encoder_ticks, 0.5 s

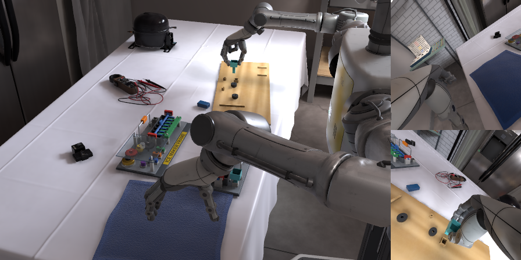R joints -27 76 25 99 84 -55 -6, 431 -712 108, -2 2 -100, 100 1 -2, 25, tips 15 30 134, 25 71 135, 6 71 135, -11 45 61. L joints 65 110 -59 131 -99 55 -131, 453 357 257, 0 0 -100, -100 0 0, 104, tips 9 10 133, 25 -112 135, 6 -113 135, -11 -113 131. Torso joints 659. Base. Camera 327 1006 875, 13 -83 -54, -99 -15 -1
1745,2917,2337,3177,3005,1418,1981,25,15,30,134,25,71,135,6,71,135,-11,45,61,2786,3295,1375,3538,920,2679,553,104,9,10,133,25,-112,135,6,-113,135,-11,-113,131,659,0,0,2048

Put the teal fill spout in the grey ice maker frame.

1937,2992,2135,3278,2921,1394,2273,11,15,46,130,24,63,133,6,63,132,-11,46,60,2787,3295,1375,3538,921,2679,553,104,9,10,133,25,-112,135,6,-113,135,-11,-113,131,659,0,0,2048
